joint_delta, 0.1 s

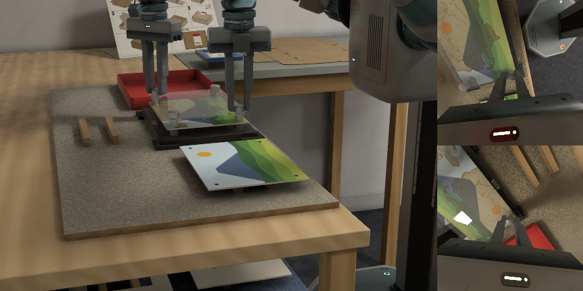R joints 112 23 -110 93 -70 79 21, 628 -94 85, 0 0 -100, 69 -72 0, 24. L joints 123 29 -116 122 111 -68 -15, 484 110 84, 0 0 -100, -99 13 0, 24. Torso joints 580. Base. Camera 882 1459 452, -24 -92 -31, -97 26 -1

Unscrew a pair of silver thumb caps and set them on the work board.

R473510541498478530136476 L540478449498526546850476 B500500500
